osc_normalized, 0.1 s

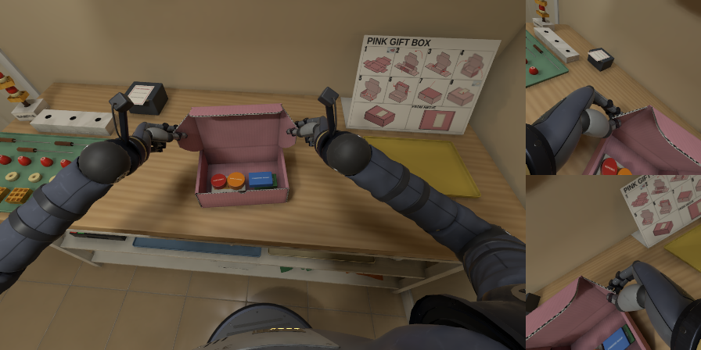R 554 -148 183, 57 63 -54, 65 -74 -17, 0, tips 15 42 124, 22 55 125, 5 56 123, -10 43 56, -22 41 51. L 579 139 183, 44 -71 -54, -77 -61 17, 0, tips 16 -39 124, 28 -50 126, 9 -52 124, -10 -42 56, -22 -42 51. Base. Head -8 54. Camera 123 -10 602, 58 -8 -81, -14 -99 0

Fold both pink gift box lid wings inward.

[-0.008, 0.031, 0.002, 0.028, -0.018, -0.109, 1.00, 0.000, 0.000, 0.000, 0.000, 0.000, 0.000, 0.000, 0.000, 0.000, 0.000, 0.000, 0.000, 0.000, 0.000, 0.000, -0.015, -0.027, 0.002, -0.025, -0.008, 0.121, 1.00, 0.014, -0.001, -0.006, 0.000, 0.000, 0.000, 0.000, 0.000, 0.000, 0.003, -0.009, -0.010, 0.000, 0.000, 0.000, 0.000, 0.000, 0.000, 0.000, 0.000]
